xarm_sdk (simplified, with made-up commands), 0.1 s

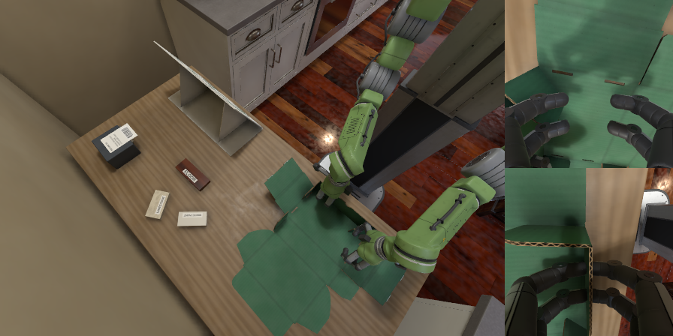R 380 -70 837, -7 14 -99, -100 2 8, 0, tips 18 -8 130, 18 6 130, -18 6 130, -18 -9 130. L 475 87 848, -3 -17 -99, 99 11 -5, 46, tips 18 31 130, 18 -31 131, -18 -31 130, -18 31 130. Base. Camera 767 -116 1625, -31 -27 -91, -69 73 2
right.set_servo_cartesian([380.3, -69.8, 837.5, 175.4, 7.9, -92.1])
right.set_gripper_position(0)
right.move_thumb(18.4, -8.0, 130.1)
right.move_index(18.4, 5.9, 129.8)
right.move_middle(-18.4, 5.8, 129.7)
right.move_ring(-18.4, -8.8, 129.8)
left.set_servo_cartesian([475.1, 86.6, 848.1, -177.4, 9.3, 97.0])
left.set_gripper_position(312)
left.move_thumb(18.2, 31.4, 130.2)
left.move_index(18.4, -30.9, 130.7)
left.move_middle(-18.4, -30.9, 129.9)
left.move_ring(-18.4, 31.0, 130.4)
base.move(0.0, 0.0, 0.0)

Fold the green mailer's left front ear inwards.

right.set_servo_cartesian([379.9, -69.9, 836.1, 175.0, 7.9, -92.0])
right.move_thumb(18.4, 8.6, 116.5)
right.move_index(18.4, -20.1, 109.0)
right.move_middle(-18.4, -19.2, 108.9)
right.move_ring(-18.4, 17.0, 110.1)
left.set_servo_cartesian([484.9, 89.7, 859.2, -174.0, 9.8, 106.1])
left.set_gripper_position(316)
left.move_index(18.4, -31.0, 130.6)
left.move_middle(-18.4, -31.5, 130.8)
left.move_ring(-18.4, 30.5, 130.3)
base.move(0.0, 0.1, 0.0)
